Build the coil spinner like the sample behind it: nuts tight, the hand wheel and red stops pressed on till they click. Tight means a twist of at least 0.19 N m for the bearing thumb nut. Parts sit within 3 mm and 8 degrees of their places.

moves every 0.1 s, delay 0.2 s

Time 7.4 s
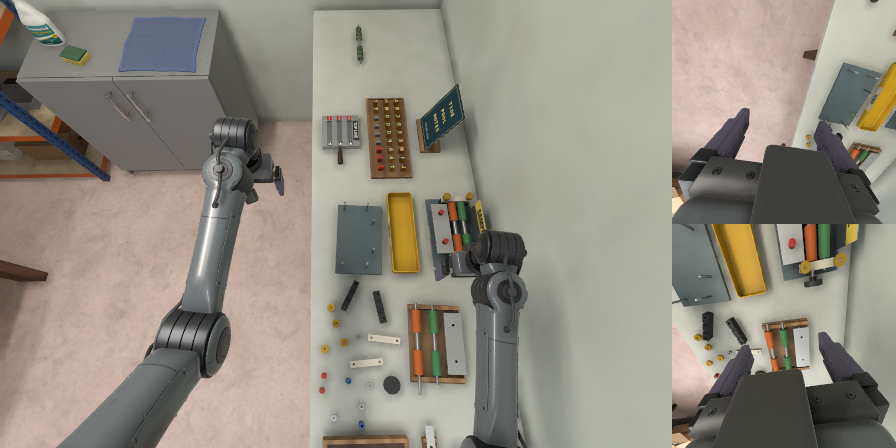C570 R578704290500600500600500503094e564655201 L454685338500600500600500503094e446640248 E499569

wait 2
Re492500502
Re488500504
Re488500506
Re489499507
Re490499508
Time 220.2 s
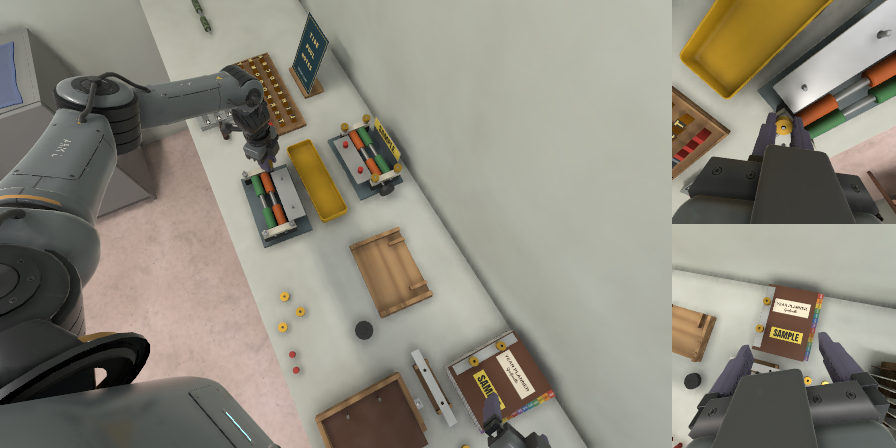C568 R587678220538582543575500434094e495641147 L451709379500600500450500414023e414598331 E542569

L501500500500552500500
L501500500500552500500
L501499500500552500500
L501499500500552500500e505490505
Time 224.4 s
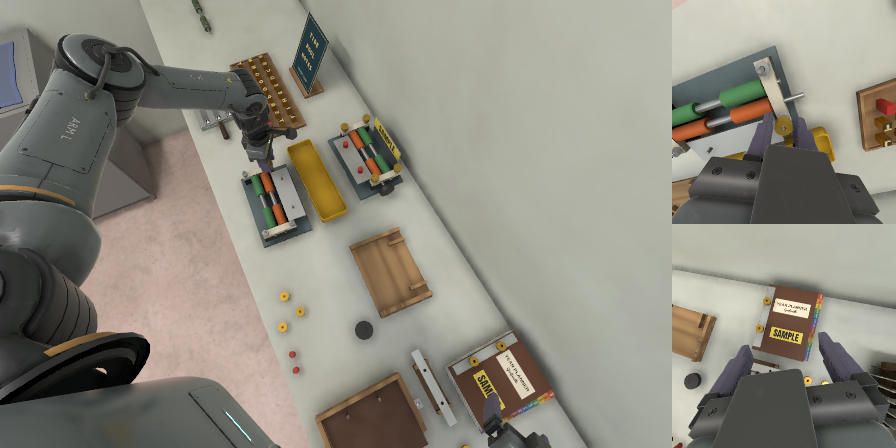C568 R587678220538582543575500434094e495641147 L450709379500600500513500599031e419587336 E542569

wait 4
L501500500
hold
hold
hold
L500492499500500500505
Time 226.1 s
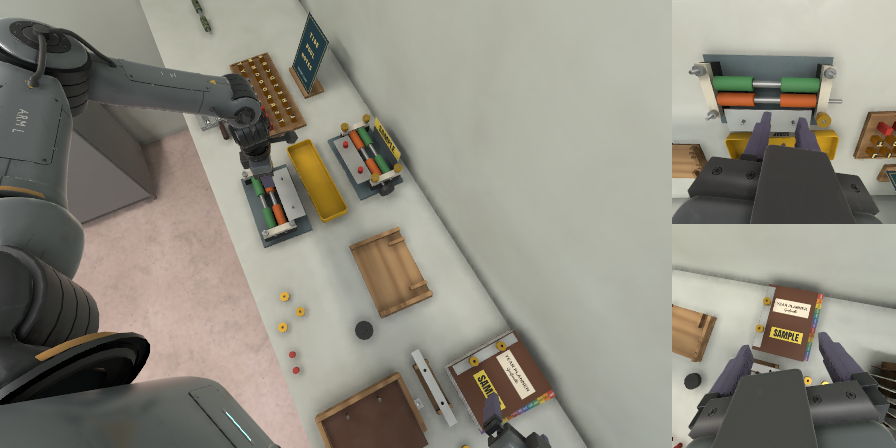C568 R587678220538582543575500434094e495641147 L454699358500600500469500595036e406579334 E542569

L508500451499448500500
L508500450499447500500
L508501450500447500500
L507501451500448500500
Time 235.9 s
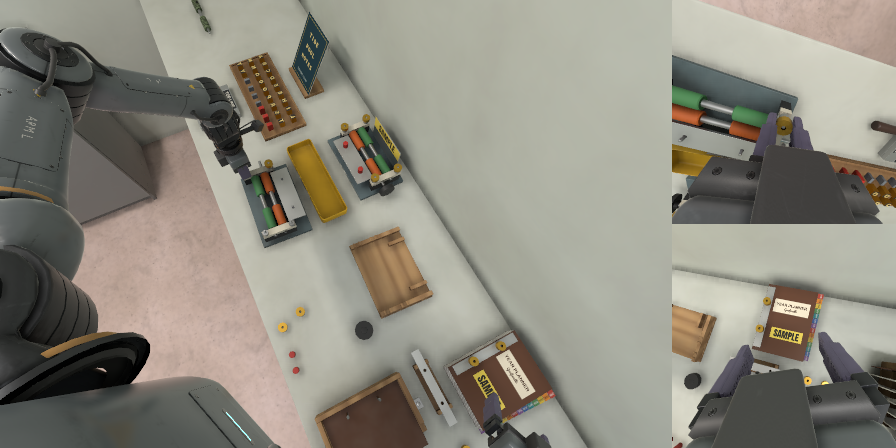C568 R587678220538582543575500434094e495641147 L433709372500600500458500591022e405582332 E542569

L500501500500550500500
L500501500500531500500
hold
hold
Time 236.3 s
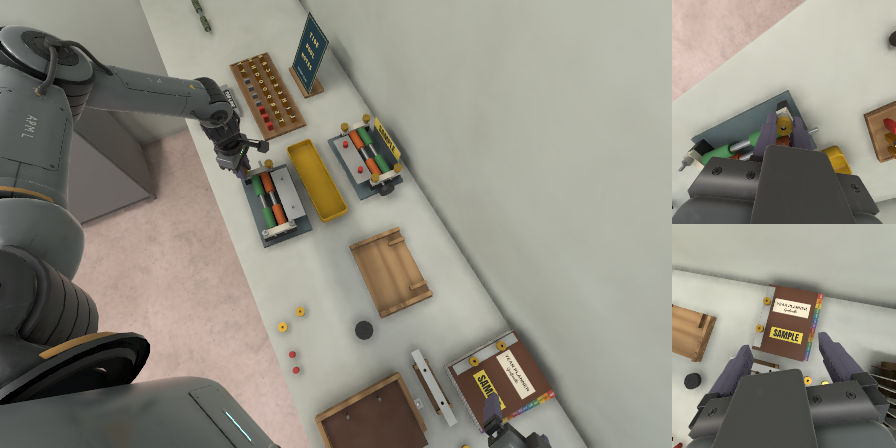C568 R587678220538582543575500434094e495641147 L433709372500600500535500594022e405581333 E542569

L500501500500500500500
hold
L500501500500500500510
L500501500500499500500
L500501500500497500500
L500501500500492500500
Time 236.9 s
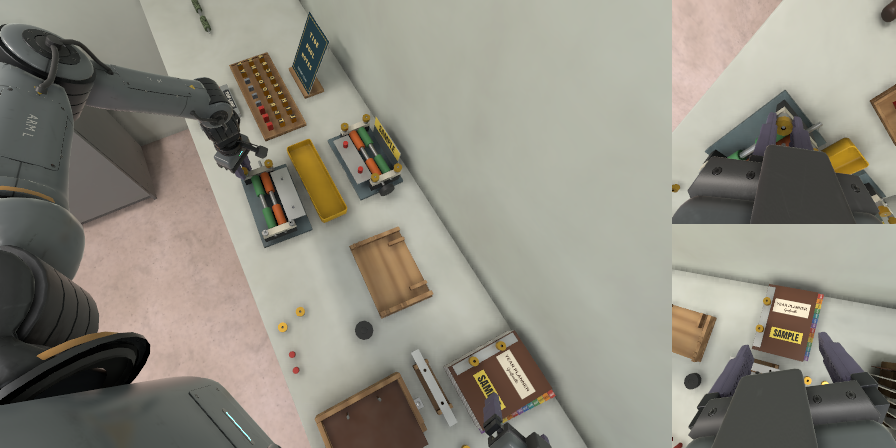C568 R587678220538582543575500434094e495641147 L433709372500600500544500590022e405581333 E542569

L500501500500485500500
L500500500500469500500
L500500501500453500500
L500500500500447500500
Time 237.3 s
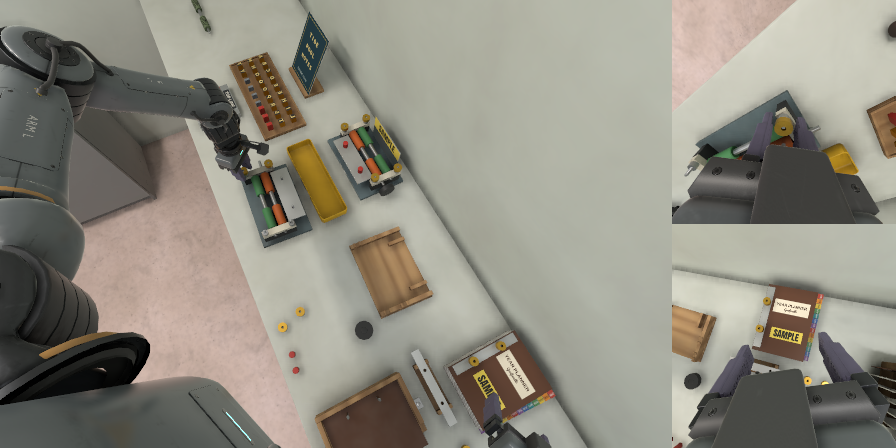C568 R587678220538582543575500434094e495641147 L433709372500600500527500596032e405582333 E542569

L500500500500446500500
L500500500500446500500
L500500500500446500500
L500500500500446500500e498501498
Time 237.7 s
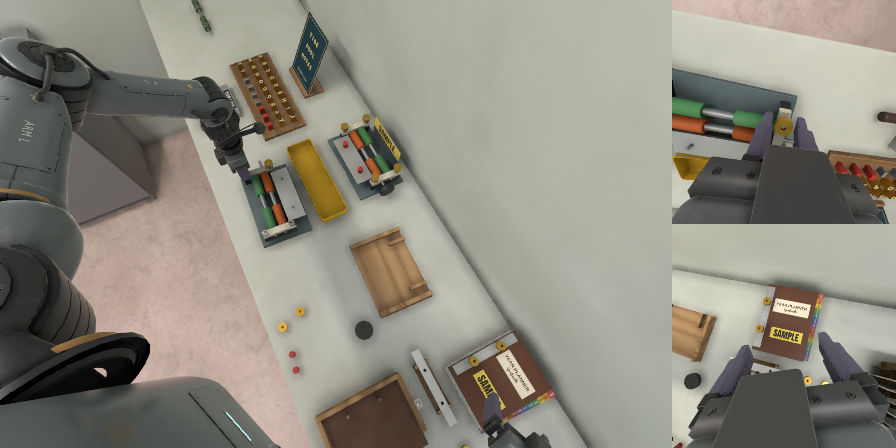C568 R587678220538582543575500434094e495641147 L433709372500600500449500586032e403584331 E542569

L500500500500446500500
L501500500500446500500
L500501499500446500500
L500500500500446500500
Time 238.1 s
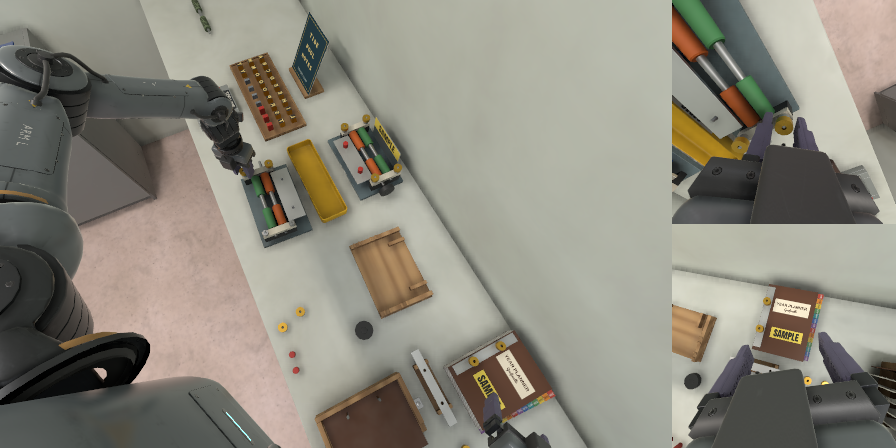C568 R587678220538582543575500434094e495641147 L433709372500600500402500521032e402586330 E542569

L499500500500446500500
L499500501500446500500
L500500500500446500500
L500500500500446500500
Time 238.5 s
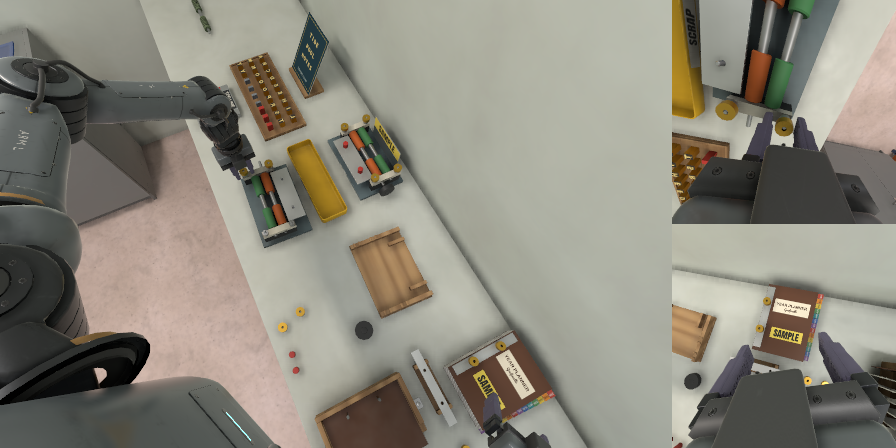C568 R587678220538582543575500434094e495641147 L433709372500600500418500443032e400589329 E542569

L500500500500446500500e499502499
L500500500500446500500
L501500500500446500500
L500500499499446500500
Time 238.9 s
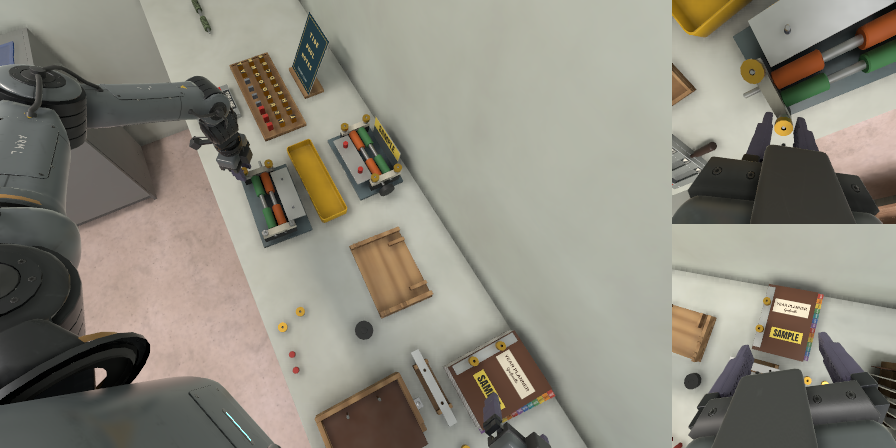C568 R587678220538582543575500434094e495641147 L433709372500600500487500401032e399591328 E542569

L500500500500446500500
L500500500500446500500
L500500500500446500500
L500500500500446500500e500502500
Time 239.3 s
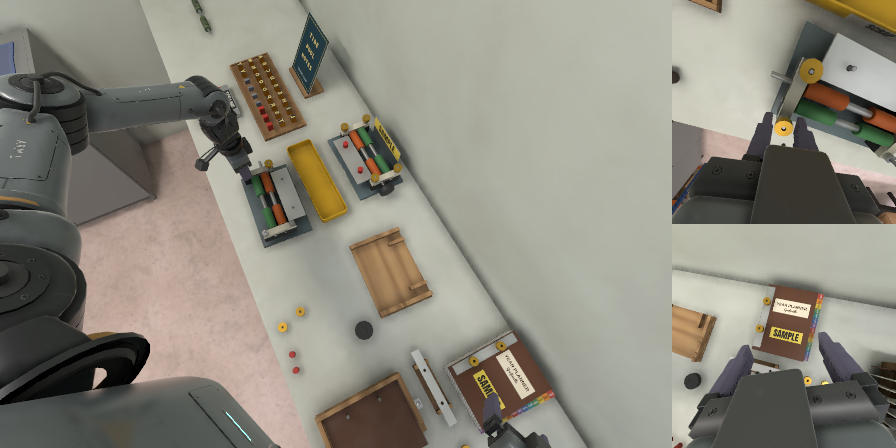C568 R587678220538582543575500434094e495641147 L433709372500600500564500423032e398593326 E542569

L500500500500446500500
L500500500500445500500
L500500500500449500500
L500500500500469500500
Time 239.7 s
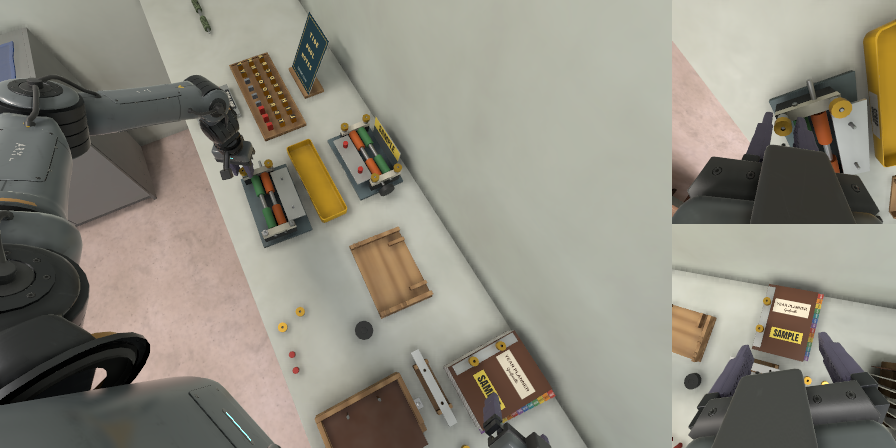C568 R587678220538582543575500434094e495641147 L433709372500600500600500495032e397594326 E542569

L500500500500490500500
hold
hold
L500500500500501500468
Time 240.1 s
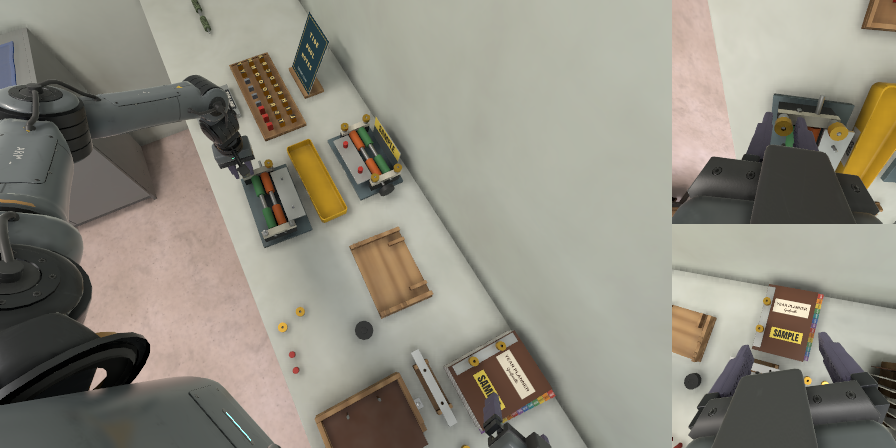C568 R587678220538582543575500434094e495641147 L433709372500600500594500533032e397596325 E542569

L500500500500503500500
L500500500500507500500
L500500500500514500500
L500500500500531500500
L500500500500546500500
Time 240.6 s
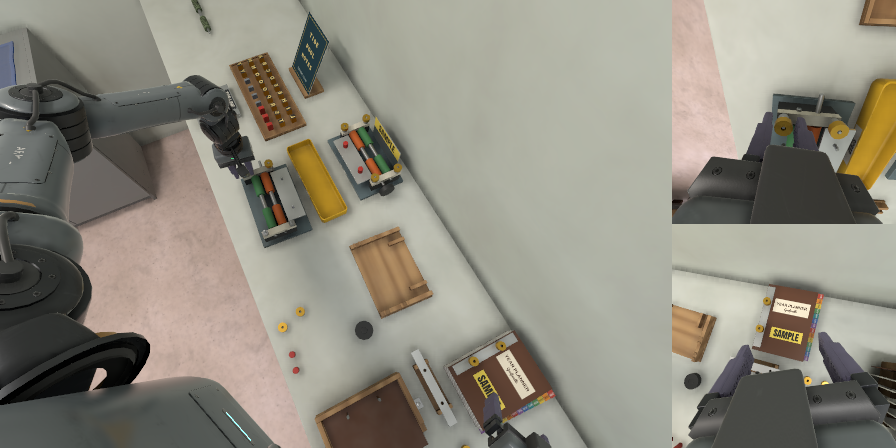C568 R587678220538582543575500434094e495641147 L433709372500600500596500528032e397596325 E542569

L500500500500553500500
L500500500500554500500
L500500500500554500500e503493504
L500500500500554500500
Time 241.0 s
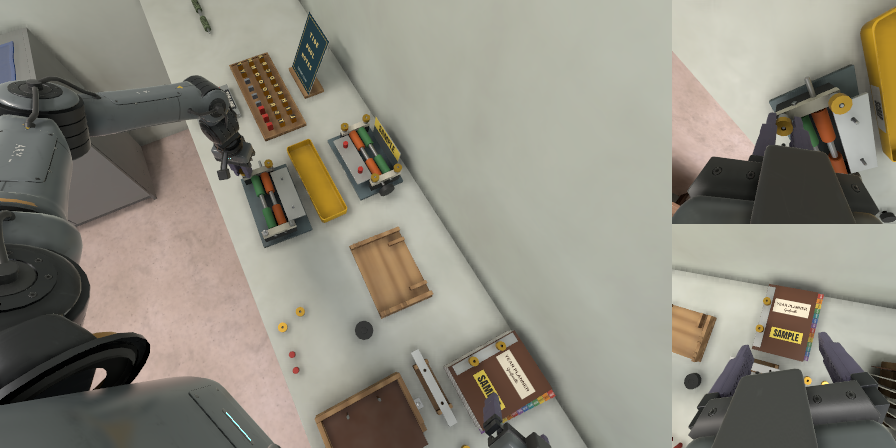C568 R587678220538582543575500434094e495641147 L433709372500600500594500467022e397594325 E542569

L500500500500554500500
L500500500500554500500
L500500500500555500500
L500500500500555500500
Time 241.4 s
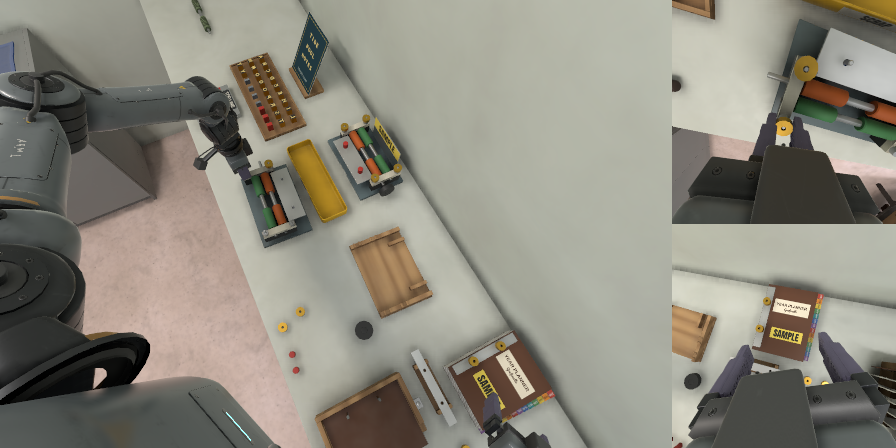C568 R587678220538582543575500434094e495641147 L433710372500600500540500408022e398592327 E542569

L500500500500554500500
L500500500500554500500
L500500500500554501500e505493505
L500500500500554501500
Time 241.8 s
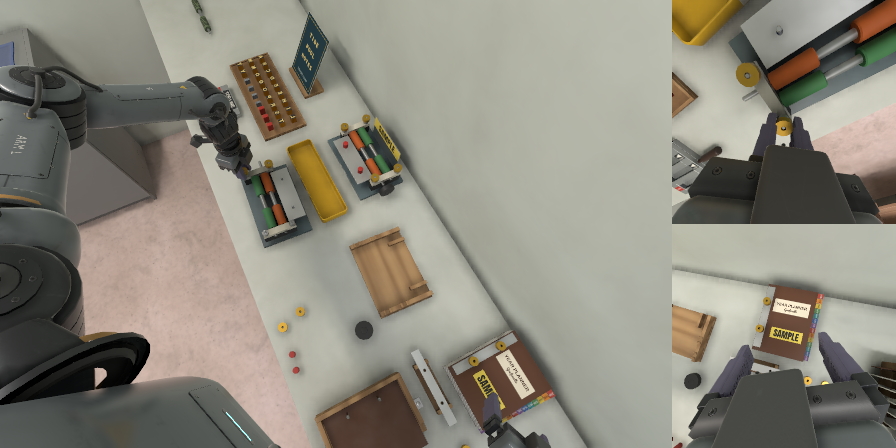C568 R587678220538582543575500434094e495641147 L433710372501600500459500409022e399591328 E542569

L500500500500554500500
L500500500500554500500
L500500500500554500500
L500500500500554500500
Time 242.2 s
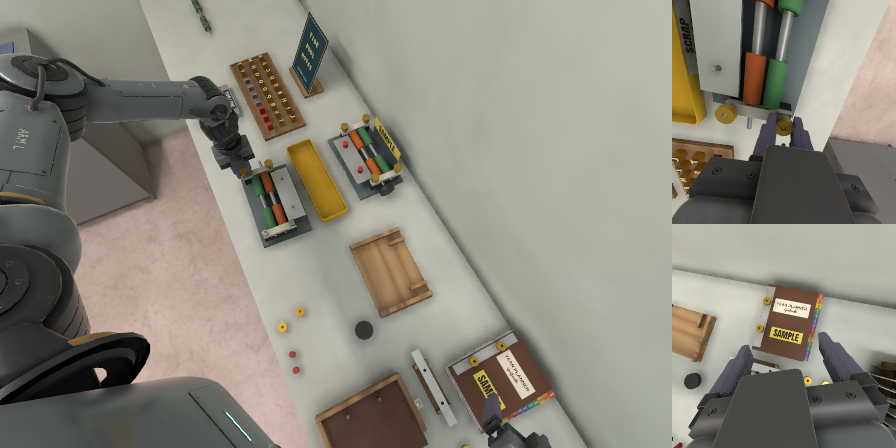C568 R587678220538582543575500434094e495641147 L433709372500600500405500468022e400588329 E542569

L500500500500555500500
L500499500500554500500
L500499500500554500500e505494504
L500499500500554500500
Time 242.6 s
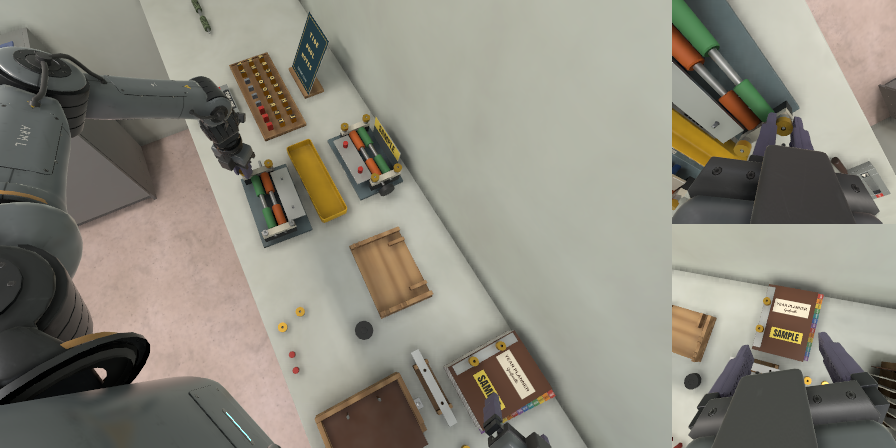C568 R587678220538582543575500434094e495641147 L433709372500600500412500548022e401586330 E542569

L500499500500554500500
L500499500500554500500
L500499500500554500500e506492504
L500499500500550500500
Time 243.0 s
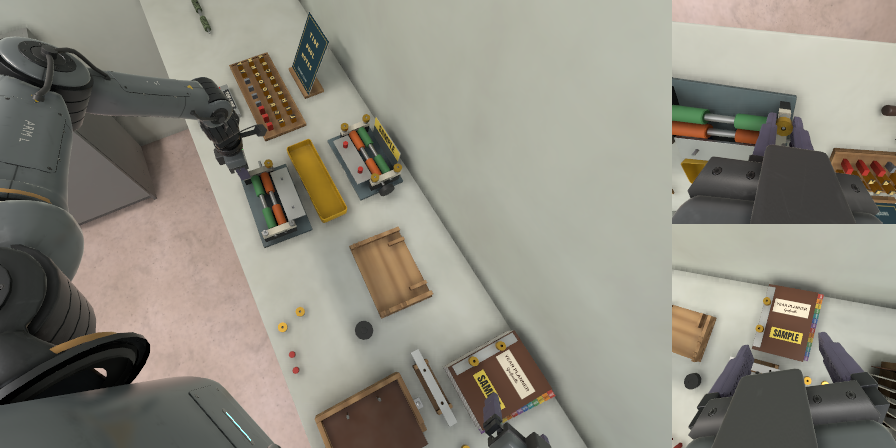C568 R587678220538582543575500434094e495641147 L433709372500600500476500597022e403584332 E542569

L500499500500532500500
hold
hold
L500499500500500500500
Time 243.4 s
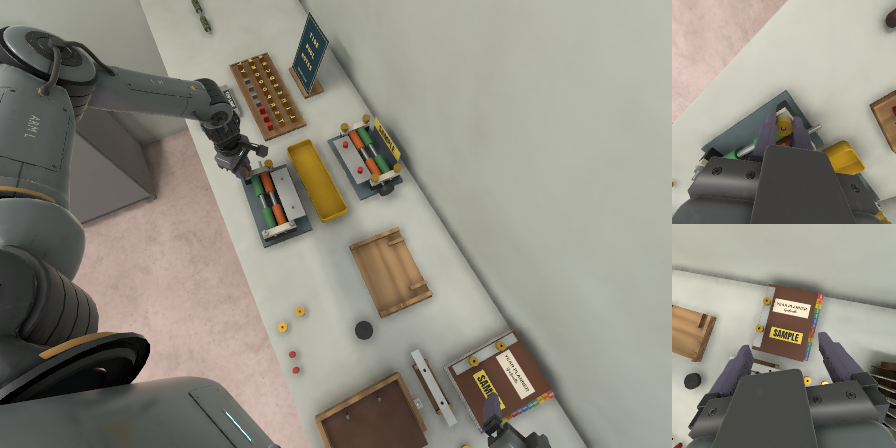C568 R587678220538582543575500434094e495641147 L433710372500600500542500591022e406582333 E542569

L500499500500500500510
L500499500500499500509
L500499500500497500500
L500499500500493500500
L500500500500486500500
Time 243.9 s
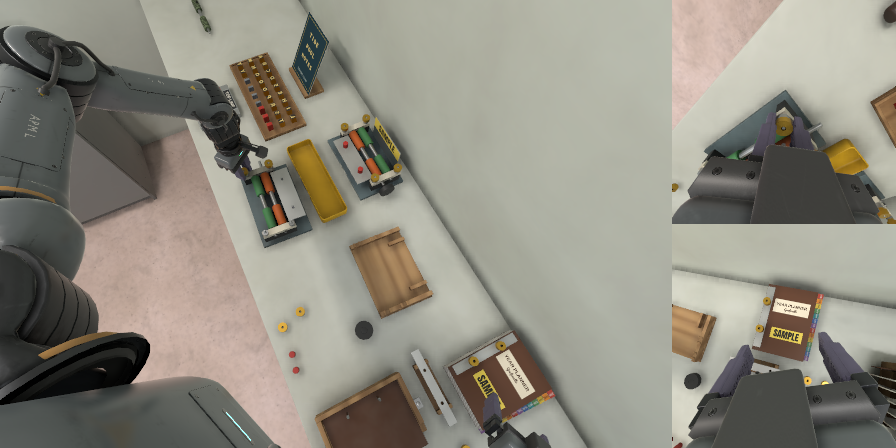C568 R587678220538582543575500434094e495641147 L433709372500600500543500590030e406582333 E542569

L500500500500469500500
L500500500500454500500
L499500500500448500500
L499500500500446500500
